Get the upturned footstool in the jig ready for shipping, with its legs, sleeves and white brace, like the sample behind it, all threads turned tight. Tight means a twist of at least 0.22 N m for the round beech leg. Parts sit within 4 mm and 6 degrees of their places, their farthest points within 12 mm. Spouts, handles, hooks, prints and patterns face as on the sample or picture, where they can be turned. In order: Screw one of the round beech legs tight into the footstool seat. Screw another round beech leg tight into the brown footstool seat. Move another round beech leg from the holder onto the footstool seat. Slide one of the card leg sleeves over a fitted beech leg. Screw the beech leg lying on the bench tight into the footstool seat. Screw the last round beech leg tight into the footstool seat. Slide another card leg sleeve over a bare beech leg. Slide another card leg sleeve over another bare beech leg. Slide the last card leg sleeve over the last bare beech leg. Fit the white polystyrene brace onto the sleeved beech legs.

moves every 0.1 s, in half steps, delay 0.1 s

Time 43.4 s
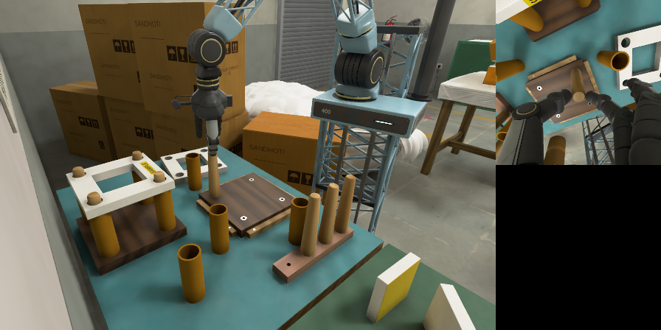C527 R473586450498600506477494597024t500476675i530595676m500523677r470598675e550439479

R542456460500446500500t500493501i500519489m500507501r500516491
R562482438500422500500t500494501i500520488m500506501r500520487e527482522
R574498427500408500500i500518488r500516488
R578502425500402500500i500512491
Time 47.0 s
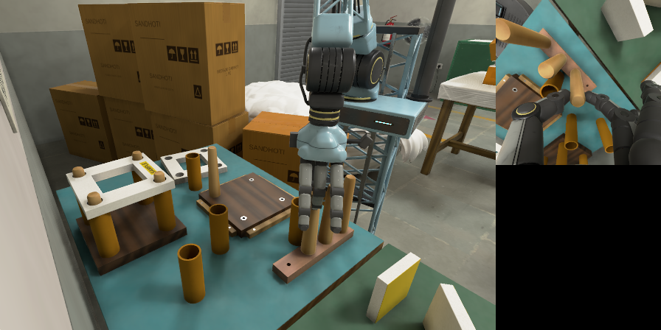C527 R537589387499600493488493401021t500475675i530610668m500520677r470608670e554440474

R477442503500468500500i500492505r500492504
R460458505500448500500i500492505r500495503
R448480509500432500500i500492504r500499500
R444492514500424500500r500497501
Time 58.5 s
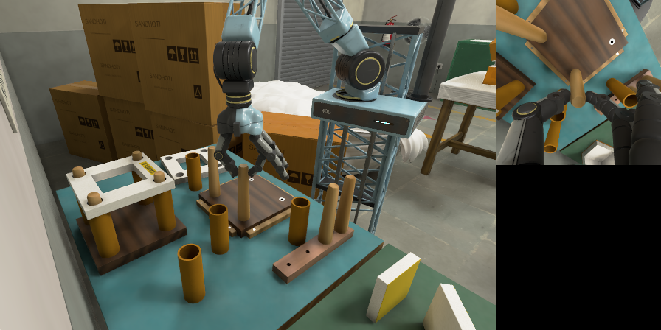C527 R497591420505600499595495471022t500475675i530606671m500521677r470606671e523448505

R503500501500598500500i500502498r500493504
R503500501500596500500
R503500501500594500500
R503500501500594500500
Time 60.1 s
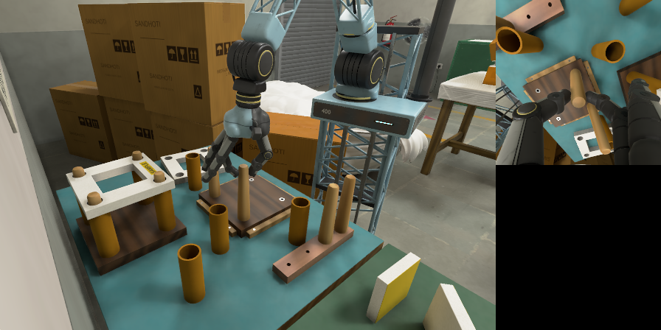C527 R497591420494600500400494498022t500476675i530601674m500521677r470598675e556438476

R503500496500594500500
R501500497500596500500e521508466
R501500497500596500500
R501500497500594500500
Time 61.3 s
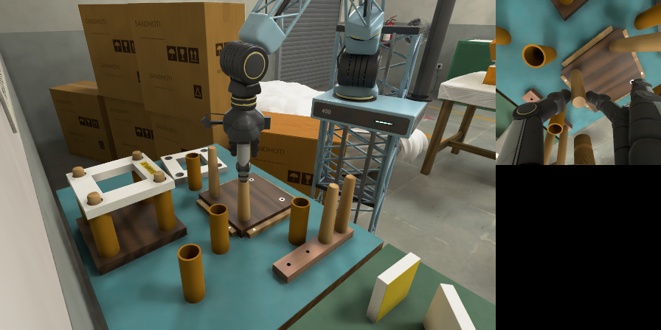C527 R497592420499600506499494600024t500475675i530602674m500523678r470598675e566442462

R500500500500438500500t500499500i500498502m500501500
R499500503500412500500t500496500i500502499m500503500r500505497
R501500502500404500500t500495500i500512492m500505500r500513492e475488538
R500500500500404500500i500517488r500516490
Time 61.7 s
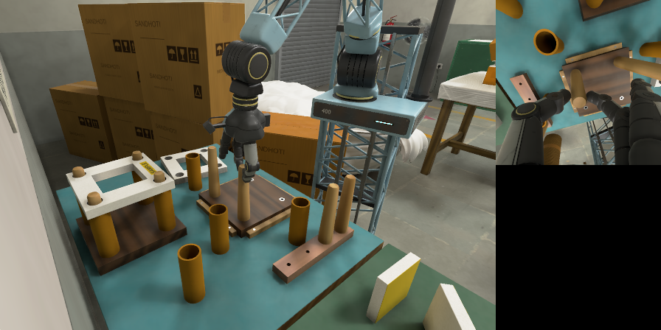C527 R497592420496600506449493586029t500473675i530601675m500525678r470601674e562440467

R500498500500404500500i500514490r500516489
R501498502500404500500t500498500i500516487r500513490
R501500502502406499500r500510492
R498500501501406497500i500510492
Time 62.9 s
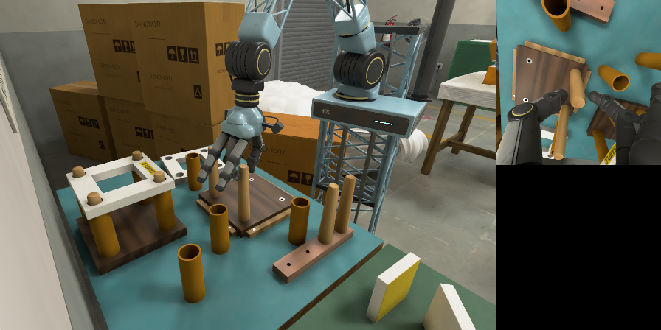C527 R497592420496600495454494412037t500469675i530624657m500529678r470625657e544439490

R496500500499410498500
R500500500499408498500
R500500500500408500500
R500500500502408499500
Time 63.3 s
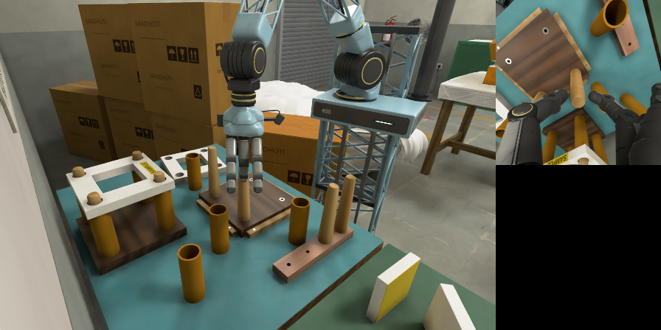C527 R497591420500600494521494402037t500469675i530624657m500529678r470625657e535441497

R500500500502408499500
R500502500499406498500
R498500501499402498500
R498500501500402500500
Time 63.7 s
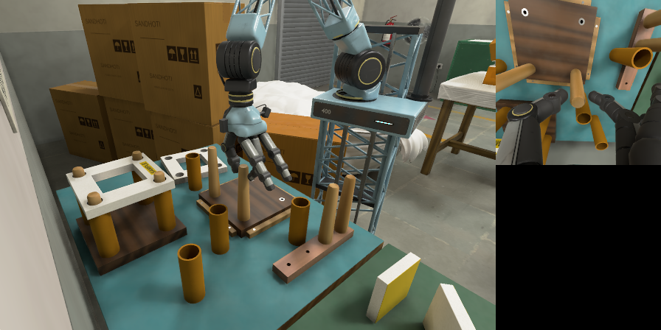C527 R497591420504600496574495433037t500469675i530624657m500529678r470625657e528445502

R499500498502402499500e453534527
R501500497502400499500
R500502500500412500500t500502500m500497500
R500502500500436500500t500506500m500494500
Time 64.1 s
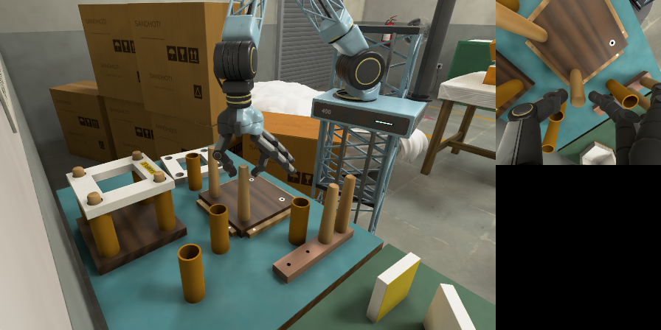C527 R497591420506600501600494502037t500469675i530624657m500529678r470625657e518452508

R502500499500462500500t500509500m500491500
R500500500500484500500t500501500m500499500
Rt500502500i500498502m500495499r500498502
Rt500505499i500494505m500491497r500493506
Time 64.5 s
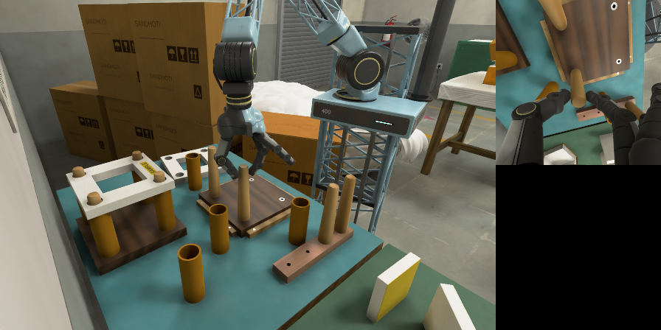C527 R497592420505600502594494535027t500473676i530624657m500523678r470625657e515455510

Rt500508497i500493506m500487495r500493506
R500500500500510500500i500492506m500489496r500492506
R500500500500528500500t500509497i500492506m500488496r500492506
R500498500500554500500t500508498i500492506r500492506
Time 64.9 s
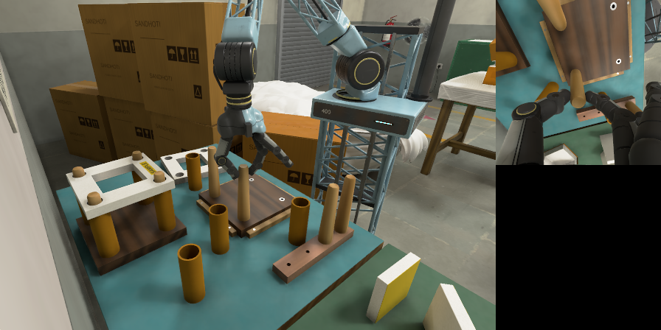C527 R497592420505600502596494529022t500475675i530616664m500521677r470616664e516454509

R500498500500580500500i500492505r500492505
R502498499500594500500i500492505r500492505
R500498500500596500500i500492505r500492505
R500500500498596501500i500492505r500492505e539474479
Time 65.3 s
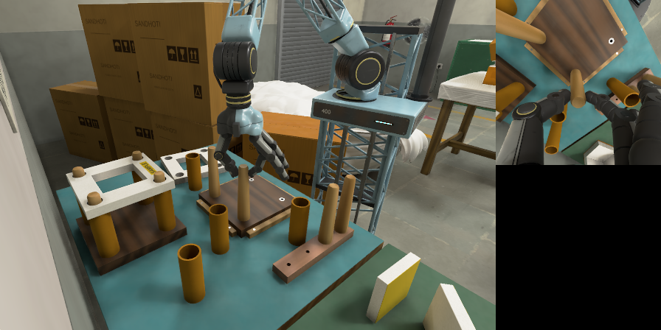C527 R497592420506600499597494478022t500475675i530608669m500521677r470607670e521450506

R501500502498598501500i500492504r500493504
R503498501500598500500
R502500499500596500500i500495502
R502500499500594500500
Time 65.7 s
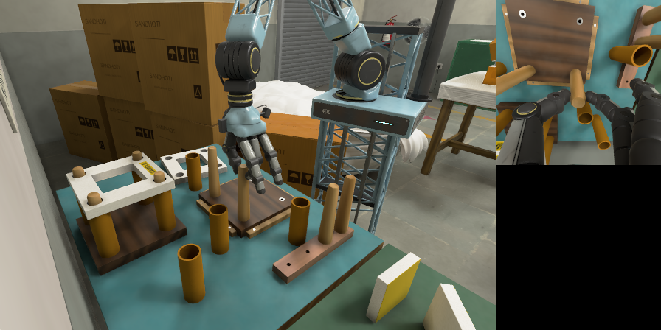C527 R497592420503600495550494414022t500475675i530598675m500521677r470599675e533443498

R503498501500592500500
R502500499500592500500
R502500499501590502500
R502500499501588502500
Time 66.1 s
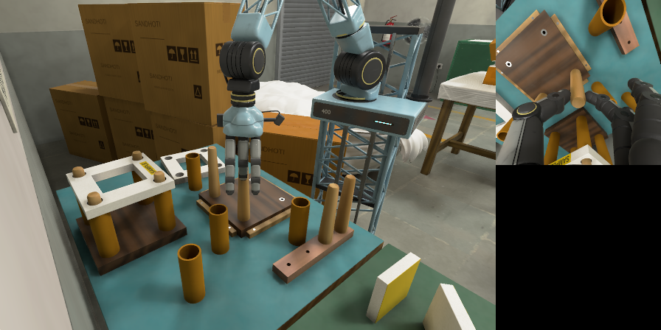C527 R497592420499600494491494401022t500475675i530596676m500521677r470599675e539440493

R502500499500588500500
R503500501500590500500
R502500499500590500500e532494470
R502500499501590502500
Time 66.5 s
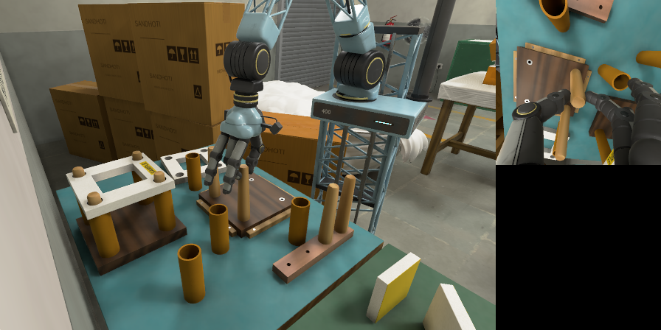C527 R497592420496600496431494428022t500475675i530596676m500521677r470599675e548438485

R502500499501588502500
R504500498500588500500
R502500499500590500500
R502500499501592502500
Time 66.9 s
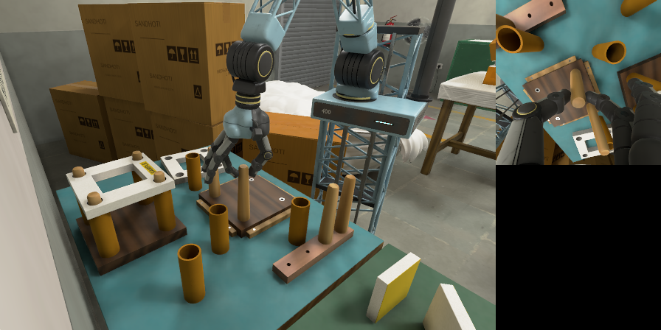C527 R497592420494600500401494488022t500475675i530596676m500521677r470599675e554438478

R502500499501592502500
R501500497500594500500
R501500497500596500500e520508469
R502500499500598500500
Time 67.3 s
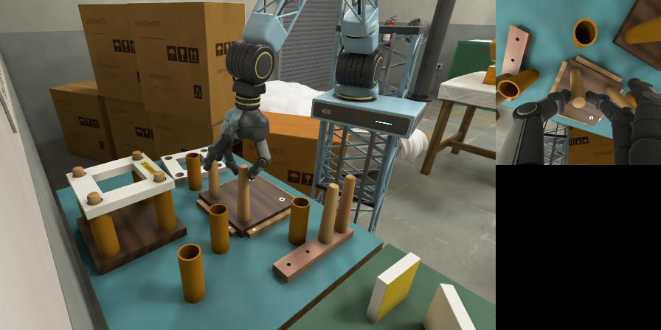C527 R497592420495600503416494555022t500476675i530596676m500521677r470599675e560439471

R500500500500598500500
R501500497500592500500
R501500497501576502500
R500500500501552502500t500505498m500491497r500499500
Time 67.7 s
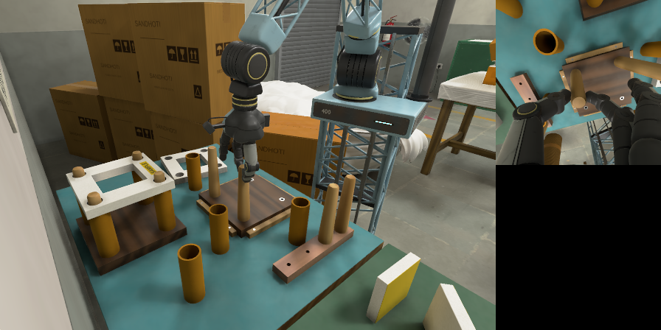C527 R497592420499600506481494598022t500476675i530596676m500521677r470599675e565442463

R500500500500522500500t500501500m500498500r500499500
R500500500500498500500t500499500m500501500r500501500
R500500500500482500500t500499500r500501500
R502500499500466500500t500499500
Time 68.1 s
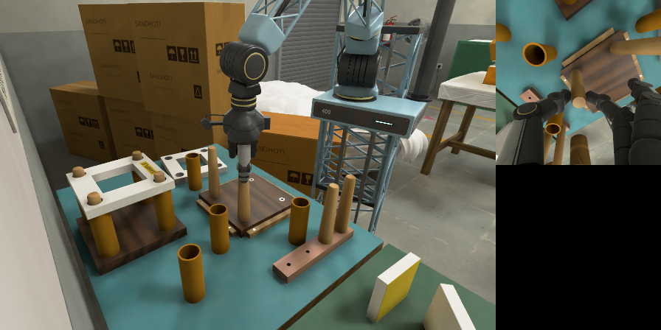C527 R497592420499600506494494600025t500475676i530596676m500523678r470599675e566442462

R501500502500436500500t500498500m500500499
R501500502500410500500t500496500m500503500
R501500502502402499500t500495500i500512494m500505500r500511494
R500500500502404499500i500517491r500518488
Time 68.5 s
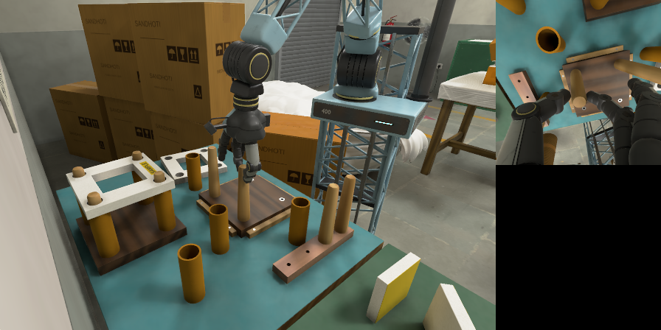C527 R497592420496600505444493583030t500472676i530596676m500525678r470599675e562440467

R500500500500406500500t500497500i500516490r500517488e470490538
R500498500499406498500i500515489r500513490
R499498503499406498500i500513490r500510492
R500500500500406500500
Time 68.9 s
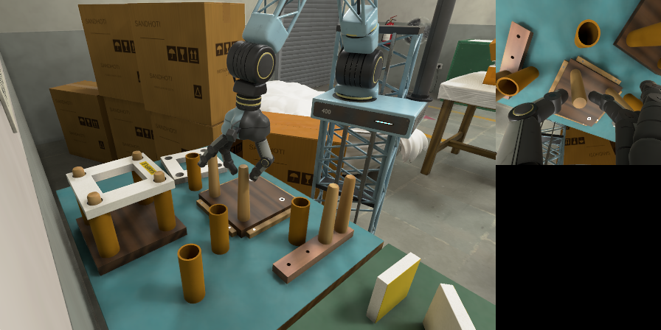C527 R497592420494600502404493526037t500469676i530617663m500529678r470619662e556438475

R501500502500408500500i500505496r500504497
R501500502500410500500
R499500503499410498500
R498500501501410497500i500501499
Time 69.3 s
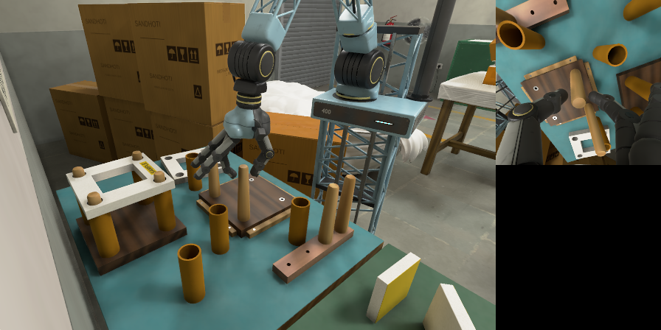C527 R497592420493600498406493465037t500469676i530624658m500529678r470625657e552438481

R498500501502410499500r500501499
R500500500500408500500
R500500500499408498500r500502498
R498500501499410498500
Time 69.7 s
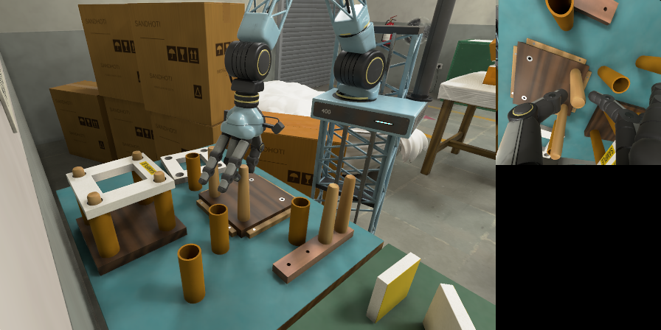C527 R497592419497600495458494409037t500469676i530624657m500529678r470623659e543439490

R498500501500410500500e455514539
R500500500500408500500
R500500500502406499500
R498500501502406499500
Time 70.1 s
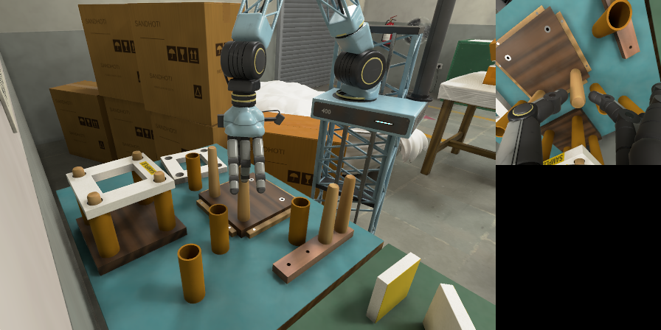C527 R497592420500600494517494402037t500469676i530625657m500529678r470623659e536441496

R500500500499406498500
R500500500499404498500
R498502501500402500500
R499502498500402500500
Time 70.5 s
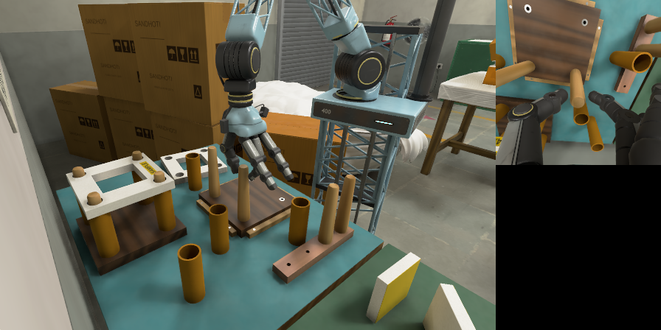C527 R497592420504600497583494445037t500469676i530625657m500529678r470623659e524447504

R501500497502402499500
R500500500502402499500r500502498
R500500500500418500500t500504500m500496500e464530521
R500500500500440500500t500507500m500493500
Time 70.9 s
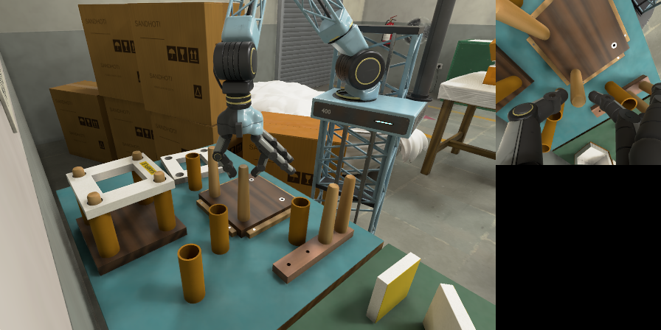C527 R497592420506600501600494507037t500469676i530625657m500529678r470623659e518452508

R500500500500466500500t500510500m500490500
R501500497500488500500t500502500m500497500
Rt500504499i500496504m500494498r500500499
Rt500507497i500493506m500489495r500496503
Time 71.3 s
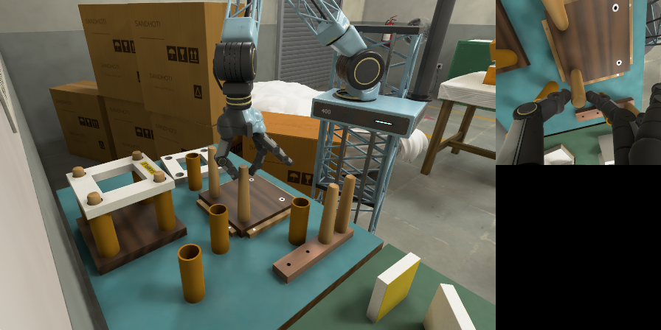C527 R497592420505600503593494536024t500475676i530625657m500523678r470622660e514455510

Rt500509497i500493506m500487495r500493505
R500500500500514500500t500517493i500492506m500475489r500496503
R500502500500534500500t500526488i500492506m500462480r500499501
R501502502500558500500t500527487i500492506m500460478r500499500
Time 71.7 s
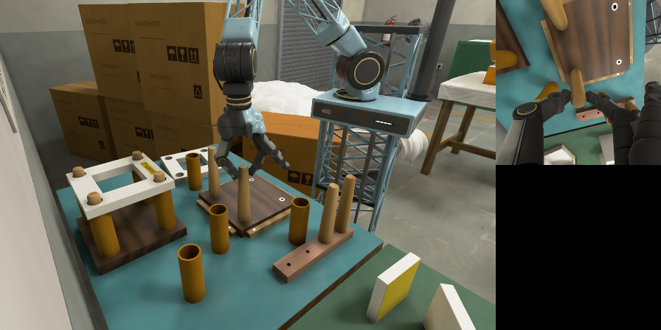C527 R497592420505600502594494532022t500476675i530617663m500521677r470611668e514455510

R501500502500582500500t500528487i500492505m500459478r500499500
R503500501500596500500t500527488i500492505r500498501
R503500501500598500500i500493504r500493504
R501500502498598501500i500493504r500492505
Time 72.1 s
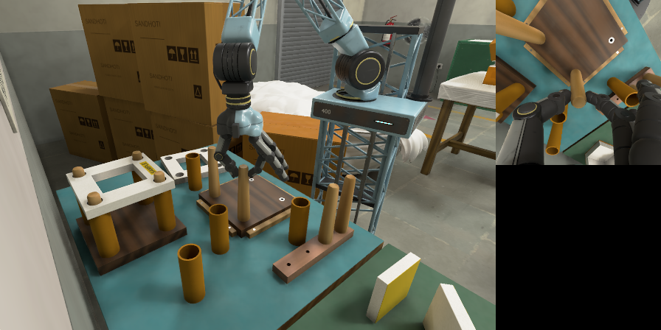C527 R497592420506600499597494477020t500477675i530607670m500520677r470609669e521450506

R503500501498598501500
R502500499500598500500i500495502r500495502
R502500499500596500500
R502500499500594500500i500497501r500498501e541482470
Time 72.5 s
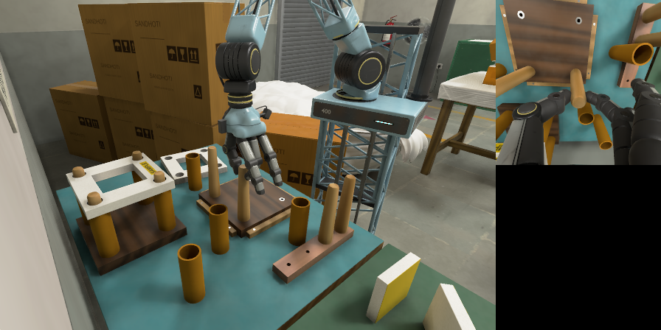C527 R497592420503600495548494412020t500477675i530599675m500520677r470600674e533443498

R502500499500594500500i500496501r500496502
R502500499500592500500
R504500498501590502500
R504500498501590502500
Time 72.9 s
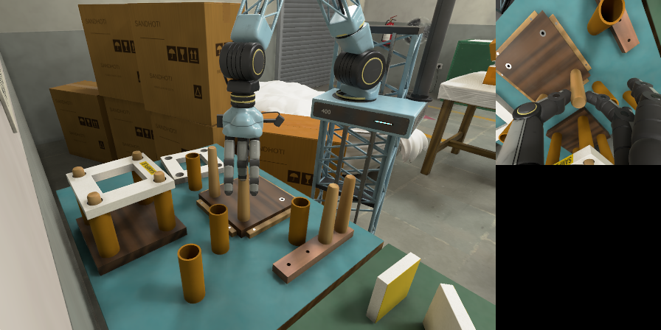C527 R497592420499600494480494402020t500477675i530594676m500520677r470596676e542439491

R502500499500590500500
R502500499498590501500
R502500499501590502500
R503500496500590500500e530498466
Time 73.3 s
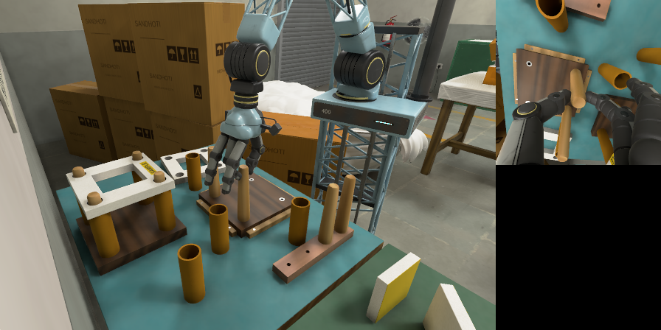C527 R497592420495600496428494431020t500477675i530594676m500520677r470595676e548438485

R503500496500590500500
R501500497500590500500
R501500497501582502500
R501500497501568502500
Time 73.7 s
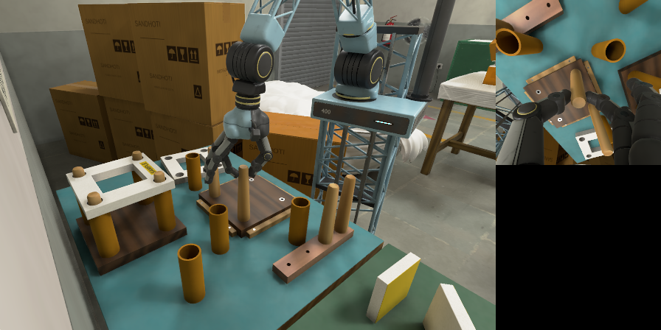C527 R497592420494600499401494492020t500477675i530594676m500520677r470595676e554438478

R501500497500548500500
R501500497500522500500
hold
hold
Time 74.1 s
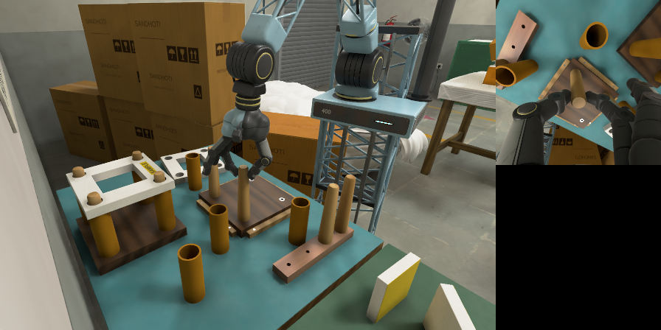C527 R497592420494600502404494529020t500477674i530594676m500520677r470595676e558439473

R501500497500534500500
R501500497500570500500
R501500497500582500500
R501500497500576500500
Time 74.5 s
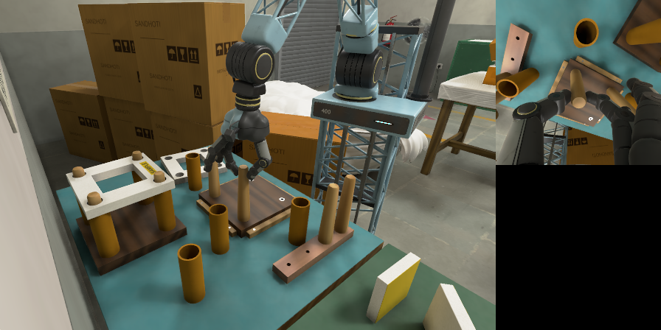C527 R497592420494600503415494552020t500477674i530594676m500520677r470595676e560439471

R501500497500548500500
hold
hold
hold
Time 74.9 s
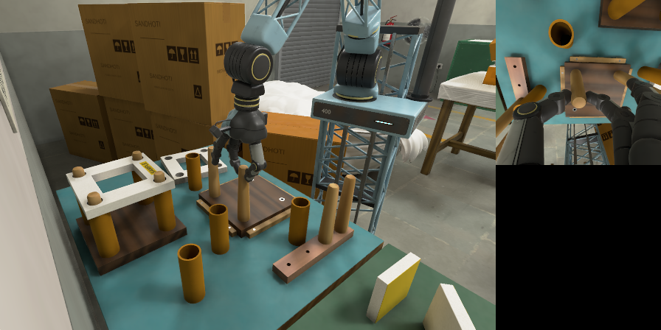C527 R497592420496600505439494579020t500477674i530594676m500521677r470595676e562440467

R499500498500516500500e497502499
R499500498500530500500
R499500498500534500500
R499500498500532500500
